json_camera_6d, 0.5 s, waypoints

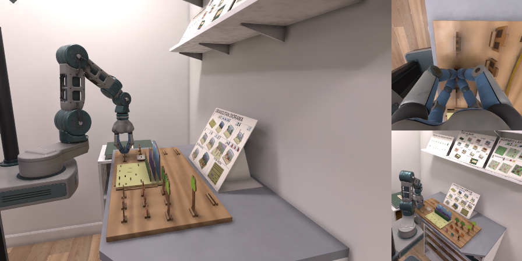R -367 100 1264, -1 98 20, 88 10 -46, 5, tips 0 -11 157, 13 0 156, 0 12 157, -12 0 157. Base. Camera 410, 1 -98 -20
{"arm": {"position": [-0.367, 0.100, 1.264], "rotation": [0.475, -0.175, 0.862, 0.880, 0.102, -0.464], "gripper": 0.005, "thumb": [0.000, -0.011, 0.157], "index": [0.013, 0.000, 0.156], "middle": [0.000, 0.012, 0.157], "ring": [-0.012, 0.000, 0.157]}, "base": [0.000, 0.000, 0.000]}

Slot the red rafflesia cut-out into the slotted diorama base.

{"arm": {"position": [-0.353, 0.066, 1.190], "rotation": [0.475, -0.175, 0.862, 0.880, 0.102, -0.464], "gripper": 0.000, "thumb": [0.000, 0.000, 0.150], "index": [-0.001, 0.000, 0.148], "middle": [0.000, -0.006, 0.148], "ring": [0.006, 0.000, 0.147]}, "base": [0.000, 0.000, 0.000]}
